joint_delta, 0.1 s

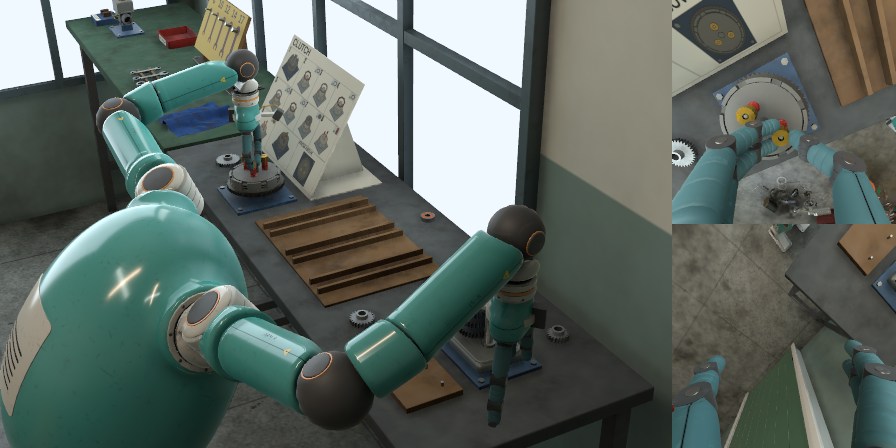R joints 156 108 -98 94 107 -113 -31, 430 -475 225, 1 1 -100, 65 76 1, 126, tips 0 -75 146, 12 74 147, -12 74 147. L joints 141 131 -101 97 -82 101 -118, 343 601 105, 1 0 -100, -40 -92 0, 8, tips 0 12 145, 12 -12 147, -12 -13 146. Torso joints 329. Base. Camera -112 -1413 1070, 27 83 -49, 94 -33 -4

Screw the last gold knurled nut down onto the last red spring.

R503500503499500496500500 L502503504497500506237492t500486494i500511495m500509497 T498 B500500500
